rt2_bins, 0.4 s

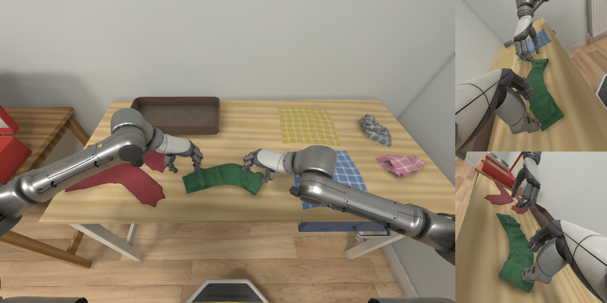R 499 -95 898, 14 20 -97, 55 80 24, 47, tips 13 20 135, 25 83 136, 6 83 135, -12 83 132. L 507 144 927, 0 1 -100, -29 96 1, 52, tips 13 -17 134, 25 -85 136, 7 -85 135, -12 -85 131. Base. Head 0 50. Camera 132 0 1467, 64 0 -77, 0 -100 0

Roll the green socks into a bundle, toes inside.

0 123 121 125 155 109 127 139 128 128 128 128 128 128 128 128 128 128 128 128 128 128 128 128 128 128 128 128 128 128 128 128 128 128 128 128 128 128 128 128 128 128 128 128
